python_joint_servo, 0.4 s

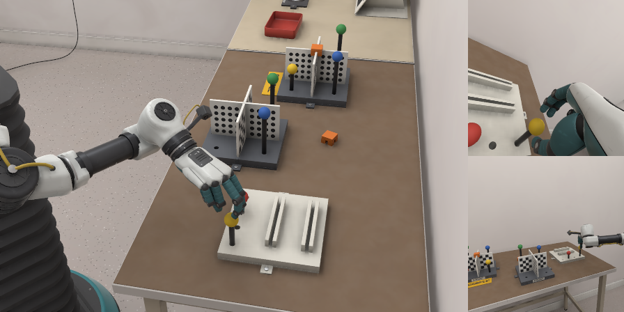R joints -13 52 101 -8 -86 95, 343 -616 114, 5 -34 -94, 15 -93 34, 40, tips 15 19 124, 23 74 125, 7 74 126, -10 40 66, -21 39 60. Torso joints 431. Base. Camera -172 -1318 901, 48 63 -60, 78 -62 -3
arm.servo_j([-0.233, 0.900, 1.757, -0.131, -1.493, 1.659])
arm.gripper.move(0.040)
arm.move_thumb(0.015, 0.019, 0.124)
arm.move_index(0.023, 0.074, 0.125)
arm.move_middle(0.007, 0.074, 0.126)
arm.move_ring(-0.010, 0.040, 0.066)
arm.move_little(-0.021, 0.039, 0.060)
torso.move(0.431)
base.move(0.000, 0.000, 0.000)

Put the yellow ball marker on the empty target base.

arm.servo_j([-0.204, 0.852, 1.690, -0.169, -1.445, 1.640])
arm.gripper.move(0.025)
arm.move_thumb(0.015, 0.026, 0.124)
arm.move_index(0.023, 0.065, 0.125)
arm.move_middle(0.007, 0.064, 0.126)
arm.move_little(-0.021, 0.039, 0.059)
